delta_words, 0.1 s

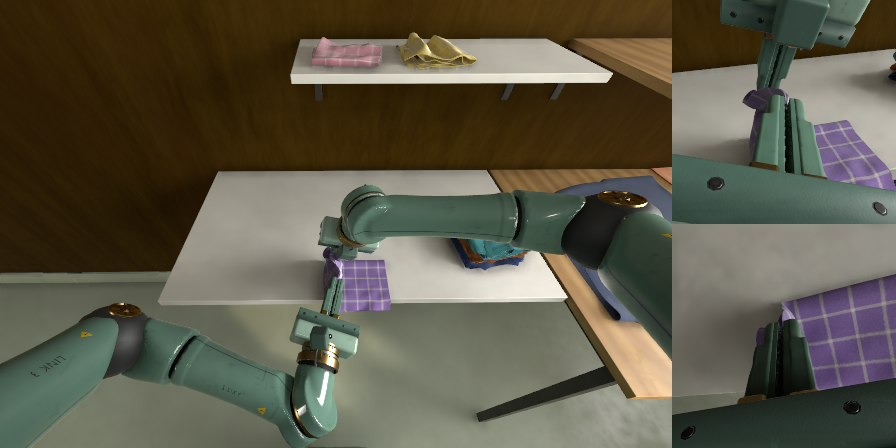R 2 489 369, -24 90 37, 97 26 0, 2. L 0 475 265, 21 0 98, 94 27 -20, 3. Base. Head 0 48. Camera 1346, 0 74 67, 100 0 0

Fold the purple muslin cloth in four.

R right 0 close 2 L right 0 close 3 B500500500
